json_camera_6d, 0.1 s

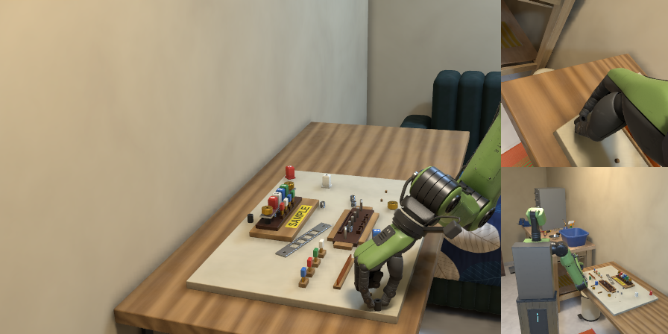R 229 239 1164, 5 94 34, -99 9 -11, 2, tips 15 35 124, 16 60 125, 7 44 72, -10 40 63. Base. Camera 1491, -5 -94 -34
{"arm": {"position": [0.229, 0.239, 1.164], "rotation": [0.136, 0.334, -0.933, -0.989, 0.093, -0.111], "gripper": 0.002, "thumb": [0.015, 0.035, 0.124], "index": [0.016, 0.060, 0.125], "middle": [0.007, 0.044, 0.072], "ring": [-0.010, 0.040, 0.063]}, "base": [0.000, 0.000, 0.000]}

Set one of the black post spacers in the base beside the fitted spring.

{"arm": {"position": [0.228, 0.238, 1.164], "rotation": [0.135, 0.335, -0.933, -0.990, 0.092, -0.111], "gripper": 0.000, "thumb": [0.015, 0.041, 0.123], "index": [0.016, 0.054, 0.124], "middle": [0.007, 0.044, 0.069], "ring": [-0.010, 0.041, 0.061]}, "base": [0.000, 0.000, 0.000]}
